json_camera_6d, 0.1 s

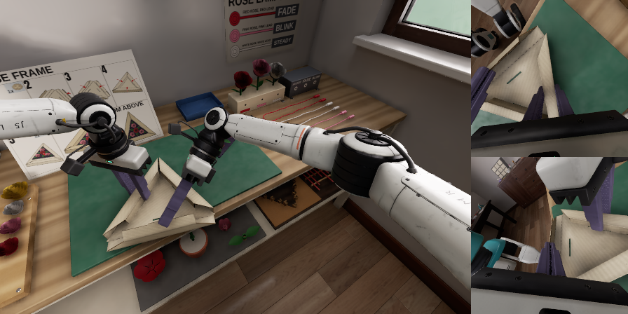R -163 145 488, -50 87 0, -21 -12 97, 2. L -263 98 573, 0 69 72, -97 -18 18, 28. Base. Head -6 46. Camera 1273, 0 -70 -72
{"right": {"position": [-0.163, 0.145, 0.488], "rotation": [-0.842, -0.482, -0.243, -0.212, -0.119, 0.970], "gripper": 0.002}, "left": {"position": [-0.263, 0.098, 0.573], "rotation": [-0.254, 0.696, -0.671, -0.967, -0.180, 0.179], "gripper": 0.028}, "base": [0.000, 0.000, 0.000], "head": [-0.101, 0.800]}

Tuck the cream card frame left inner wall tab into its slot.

{"right": {"position": [-0.160, 0.154, 0.484], "rotation": [-0.846, -0.476, -0.242, -0.212, -0.115, 0.970], "gripper": 0.003}, "left": {"position": [-0.263, 0.100, 0.574], "rotation": [-0.251, 0.695, -0.674, -0.968, -0.177, 0.179], "gripper": 0.025}, "base": [0.000, 0.000, 0.000], "head": [-0.102, 0.800]}
